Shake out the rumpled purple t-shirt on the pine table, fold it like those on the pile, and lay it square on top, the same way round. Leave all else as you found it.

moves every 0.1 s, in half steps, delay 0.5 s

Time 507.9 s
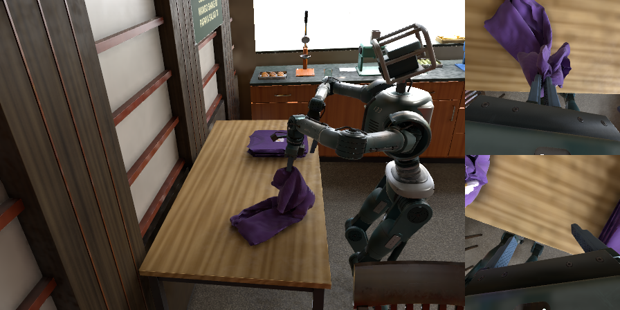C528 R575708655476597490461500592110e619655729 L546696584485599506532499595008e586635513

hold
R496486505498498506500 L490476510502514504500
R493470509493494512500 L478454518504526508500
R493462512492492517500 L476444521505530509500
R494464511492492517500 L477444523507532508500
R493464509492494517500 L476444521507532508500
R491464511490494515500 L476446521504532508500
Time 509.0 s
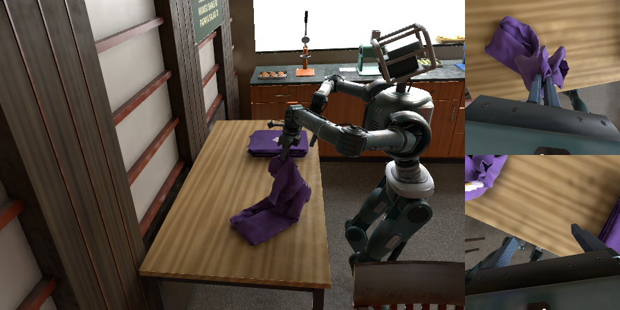C528 R574700658465592482456500590110e626653733 L541684589481597515555498583008e586633514

R489462507490492515500 L479448527505532507500
R488462503489490517500 L481446531505532504500
R488462503486490517500 L482446532504532501500
R486460502486490517500 L482446529504532501500
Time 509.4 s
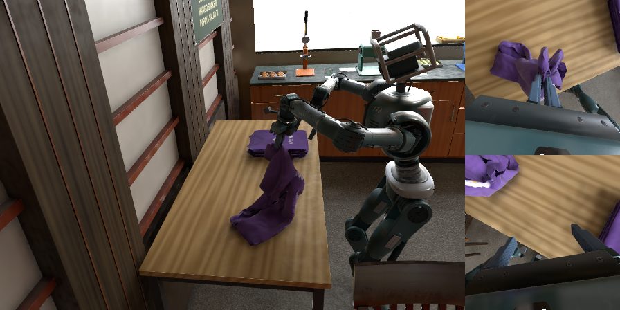C528 R572692660455585474451500587110e633652738 L535671594479595524573499568008e585630517

R486460502488488516500 L482446529504532501500
R486460502488488516500 L482446529503530502500
R486460502486490517500 L482446532505530504500
R488462503488490516500 L484448530506530502500
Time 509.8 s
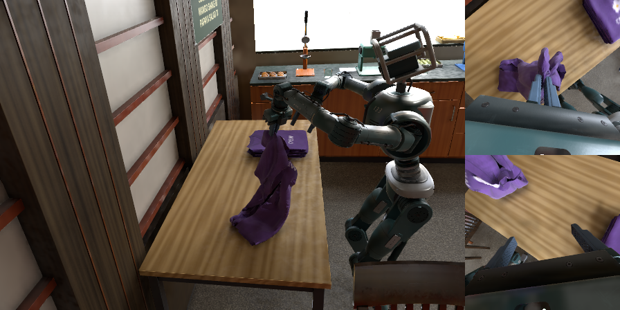C528 R569684661447577464444500583110e640652741 L531659600483593532588500548008e583628522

R492470501490492513500 L487460523504524501500
R494478501493494509500 L490472515502516501500
R495482496495496506500e501514498 L491478511502514501500
R495482496495498506500e491542495 L491476511502514501500
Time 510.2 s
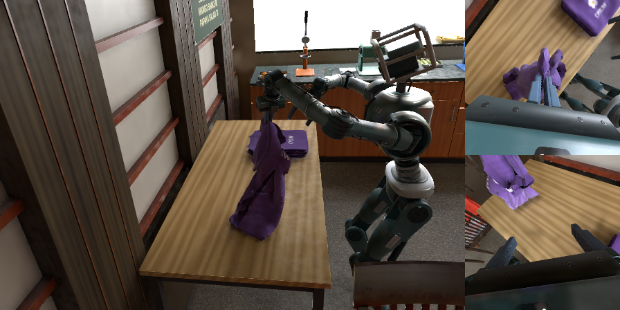C528 R566674662441566452438501578110e646652743 L527647606490592538597500526008e580625533

R495486503493500505500e491562495 L494480511502510501500
Re498540496 L498490506502506501500e505494519
R500496503
hold
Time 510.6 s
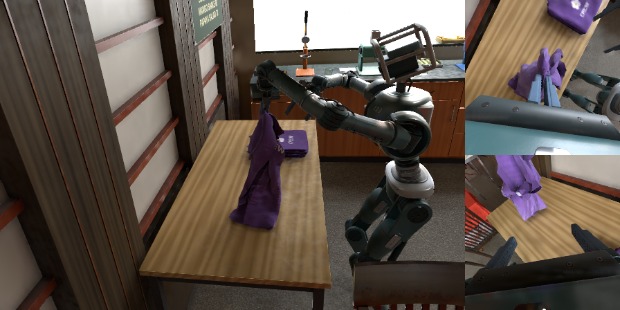C528 R564668662439557445433500574110e650653743 L524639611497591541600500509008e578622544

hold
L499500502
hold
R500500500
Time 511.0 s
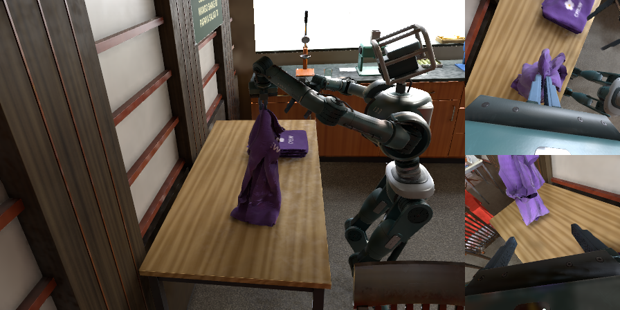C528 R564666663437553443433501574110e648662743 L523636613499590543600500502008e579621551

hold
hold
hold
hold
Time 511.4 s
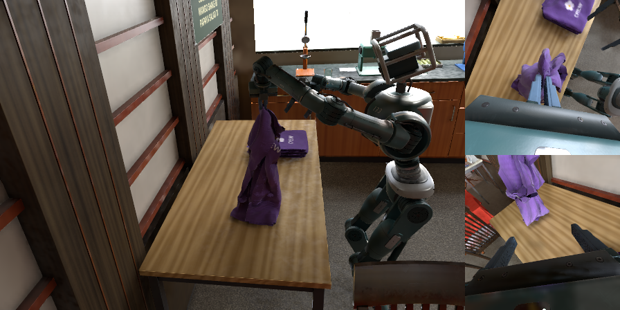C528 R564666662437553443433501574110e648662743 L523636613499590543600500502008e579620551

hold
hold
hold
hold
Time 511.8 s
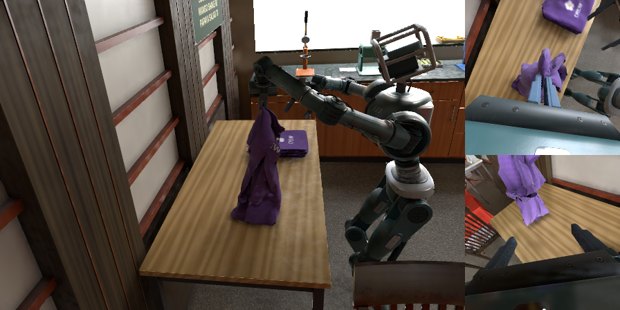C528 R564666662437553443433501574110e648662743 L523636613499590543600500502008e579620551

hold
hold
hold
R484490488498498503460e488474499
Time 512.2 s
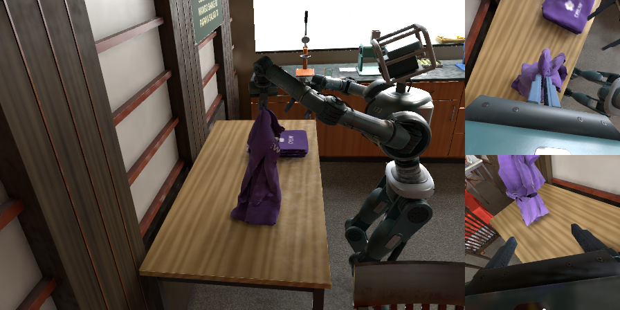C528 R564666662437553443433501574110e648662743 L523636613499590543600500502008e579620551

R469480481497500508460e474472495
R462474480497504508460
R456470478495506506466
R450464476493506509500
R449464475493506509500
